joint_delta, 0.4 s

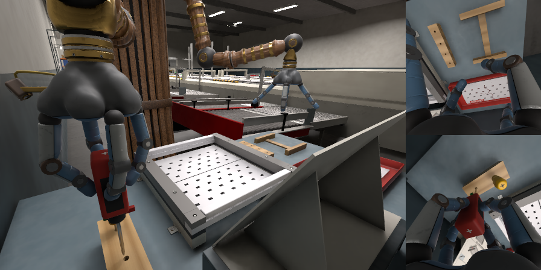R joints -19 33 43 68 -23 -89 -121, 758 -315 248, 5 -5 -100, -20 98 -5, 34, tips 0 -26 178, 22 9 176, -12 28 178, -30 -7 179. L joints 30 8 3 95 0 -103 -93, 517 519 238, 0 0 -100, -50 86 0, 54, tips 0 37 178, 143 0 160, 0 -36 179, -140 0 163. Torso joints 731. Base. Camera 1067 -336 420, -78 53 -33, 56 83 0

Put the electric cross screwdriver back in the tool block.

R497485495517519507464485t501523487i473498483m507467481r536501478 L500500500500500500500501t500500500i504500496m500499500r494500494 B500500500
